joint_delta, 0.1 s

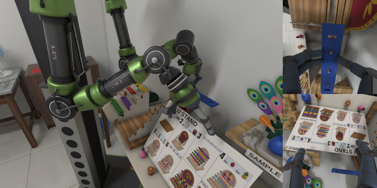R joints -2 -17 140 -20 -78 -134, 434 -222 330, 29 16 -94, -74 66 -11, 126, tips 0 -75 146, 12 74 147, -12 74 147. L joints -34 8 115 -37 -104 -126, 466 34 314, -2 -2 -100, 81 58 -3, 32, tips 0 24 128, 12 -25 130, -12 -25 131. Torso joints 786. Base. Camera 325 -624 666, -11 85 -51, 99 13 -1

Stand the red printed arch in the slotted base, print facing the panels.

R500495506500501501500t500500500i500500500m500500500 L497497506498498501485t500493497i500505499m500505498 B489496525
